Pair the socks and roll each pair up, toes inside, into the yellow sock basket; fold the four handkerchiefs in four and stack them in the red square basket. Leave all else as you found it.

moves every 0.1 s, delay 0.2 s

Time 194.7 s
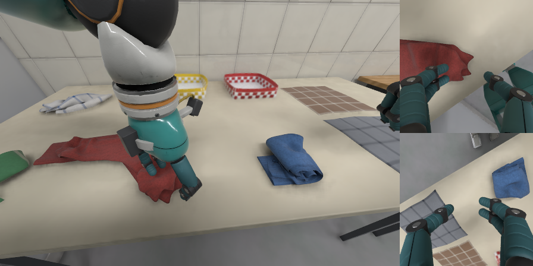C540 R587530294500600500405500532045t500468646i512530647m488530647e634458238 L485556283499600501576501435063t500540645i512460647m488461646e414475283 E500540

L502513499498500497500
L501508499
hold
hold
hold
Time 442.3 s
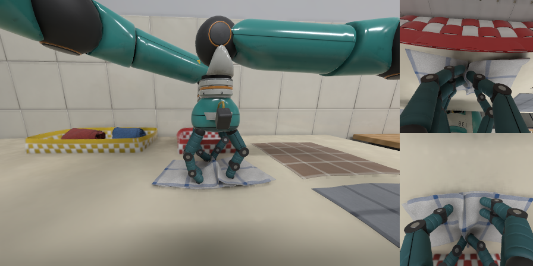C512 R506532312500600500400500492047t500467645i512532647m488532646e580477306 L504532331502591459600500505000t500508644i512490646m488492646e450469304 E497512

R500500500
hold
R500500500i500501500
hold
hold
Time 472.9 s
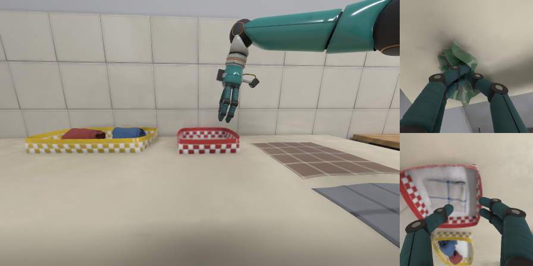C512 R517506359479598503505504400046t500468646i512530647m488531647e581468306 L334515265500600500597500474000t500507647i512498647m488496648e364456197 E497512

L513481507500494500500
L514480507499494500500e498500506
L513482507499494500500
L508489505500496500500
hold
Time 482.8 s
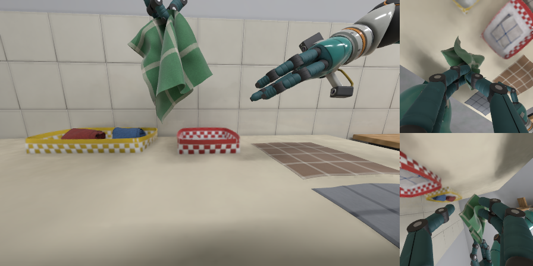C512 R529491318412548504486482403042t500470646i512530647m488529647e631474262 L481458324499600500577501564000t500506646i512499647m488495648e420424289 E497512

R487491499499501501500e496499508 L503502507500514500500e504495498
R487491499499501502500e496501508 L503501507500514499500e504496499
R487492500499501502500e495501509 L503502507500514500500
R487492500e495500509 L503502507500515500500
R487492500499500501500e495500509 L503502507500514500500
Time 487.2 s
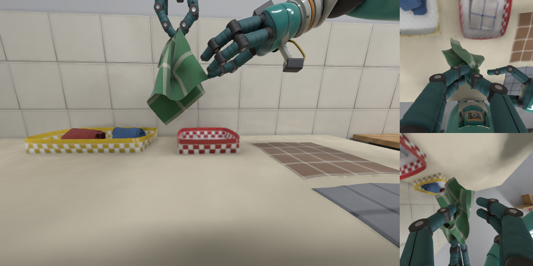C512 R505481317412548507485486402035t500474645i512525646m488526647e620473280 L485461334500600500600500497000t500506646i512499647m488495648e429425292 E497512

R492504501t500501500i500498500m500498500e496499505
R492504500t500503499i500497499m500497499
R493504501t500500501i500499501m500499501
R493505501t500503500i500498500m500499500
R493504501t500499501i500501501m500501501
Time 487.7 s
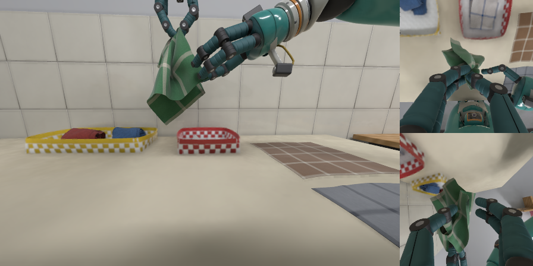C512 R500483317413549507485487402031t500476645i512523646m488524646e617473283 L485461334500600500600500497000t500506646i512499647m488495648e429425292 E497512

R495502500i500501500m500499500
Rt500499500i500501500
Rm500499500
Rt500504500i500495500m500496500
Rt500505500m500495500
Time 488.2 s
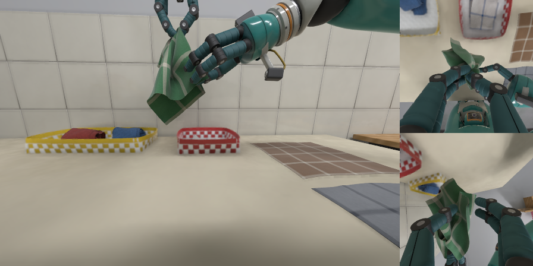C512 R498484317413549507485487402030t500476645i512523647m488523647e615475285 L485461334500600500600500497000t500506646i512499647m488495648e429425292 E497512

Ri500495500m500495500
Rt500505500i500495500m500495500
Rt500505500i500495500m500495500
Rt500505500i500495500m500495500
Rt500505500i500495500m500495500
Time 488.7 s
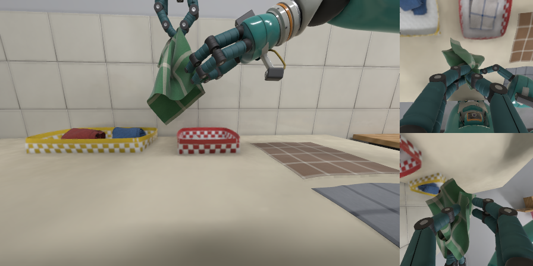C512 R498484317413549507485487402018t500482645i512517647m488517647e615474285 L485461334500600500600500497000t500506646i512499647m488495648e429425292 E497512

Rt500505500i500495500m500495500
Rt500505500i500495500m500495500
Rt500505500i500495500m500495500
Rt500505500i500494500m500495500
Rt500505500i500495500m500495500
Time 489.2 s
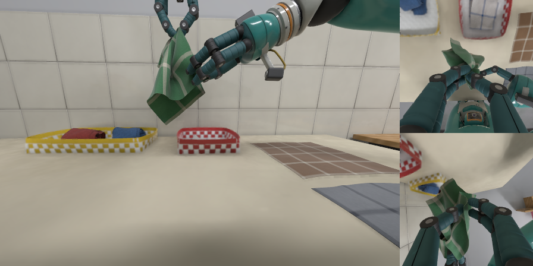C512 R498484317413549507485487402004t500489645i512510647m488510647e615474285 L485461334500600500600500497000t500506646i512499647m488495648e429425292 E497512

Rt500504499i500496499m500496499
Rt500509496i500493497m500493497
Rt500514493i500489495m500489495
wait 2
Rt500512494
hold
R502499499500500499500 L501500498500498500500
R504498498500500497500 L502501496500495500500
R506496497500499495500 L502502493500491500500
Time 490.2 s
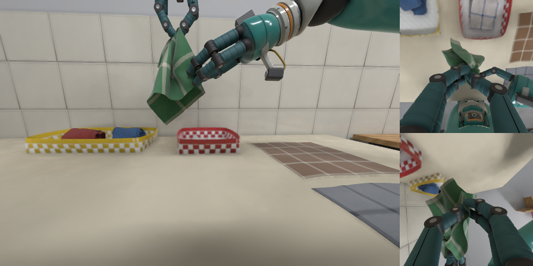C512 R498484317413549507485487402000t500495645i512505646m488505647e615474285 L485461334500600500600500497000t500506646i512499647m488495648e429425292 E497512

R507495496500499494500 L503502492500489499500
R509495496500499493500 L503502491499488499500
R509494495500499493500 L503502490499487499500
R510494495500499492500 L503503490499486500500
R510494494500498491500 L504503489499485500500
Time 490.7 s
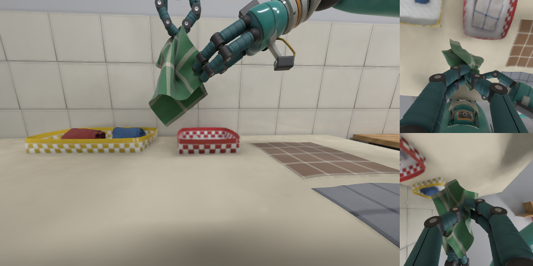C512 R501483316418556506485489402000t500495645i512505646m488505647e616470284 L487462330500600500599500513000t500506646i512499647m488495648e427424291 E497512

R510494494500498491500 L505503488499484499500
R511493494500498491500 L504503488500483499500
R512493493500499490500 L504504487499482499500
R512492493501499490500 L505503486499482499500
R511493493500498490500 L505503487499482500500
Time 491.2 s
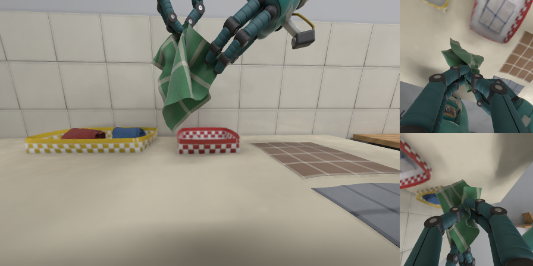C512 R507480312427569504486491401000t500495645i512505646m488505647e615464285 L489463324502600499591499541000t500506646i512498647m488495648e425423290 E497512

R512493493500498490500 L505504487499482500500
R512493493500498490500 L505504487499481499500e497492494
R512492493500498490500 L505503486499481499500
R511492493500498490500 L505503486499481499500
R511493493500499489500 L504504487499482499500
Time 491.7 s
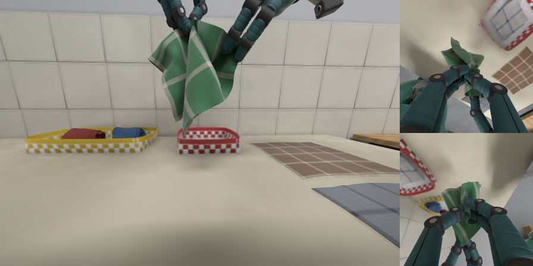C512 R514476308441581503487494401000t500495645i512504646m488505647e614457285 L492465317503600498572499569000t500506646i512498647m488496648e423420288 E497512

R511494493500499489500 L504503487499482499500
R511493493500498490500e495486501 L504503487500482500500
R511493494500498491500 L505504488500483500500
R511494494500499491500 L505503488499484499500
R510495494500499491500 L504503489499485499500
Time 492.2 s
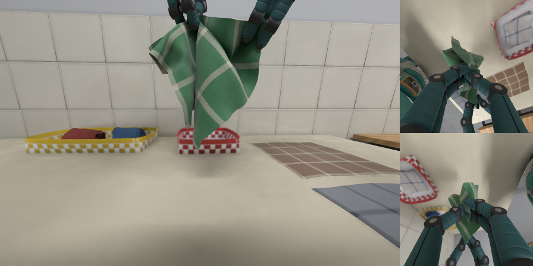C512 R520473305457590501490497401000t500495645i512504646m488505647e611451286 L494467310505600499545499589000t500506646i512498647m488496648e422417285 E497512

R509494495500499492500 L503503489499485499500e499501501
R509494495500498493500 L503502490499486500500e499503502
R508495495500498493500 L503502491499488500500
R507496495500499493500 L503503492500489500500
R506496496500499494500 L503502493500490499500e499500500
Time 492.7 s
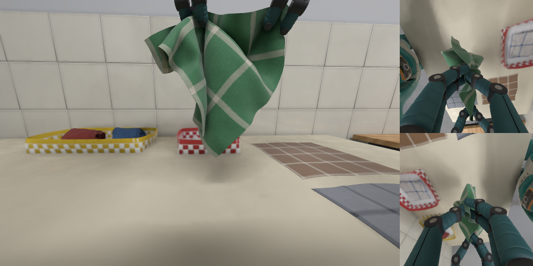C512 R529474306471596501492498400000t500495645i512504646m488505647e611451292 L499473308506600499518500598000t500506646i512498647m488496648e424421289 E497512

R504498497500500496500 L502501495500493499500e499503502
hold
hold
hold
hold
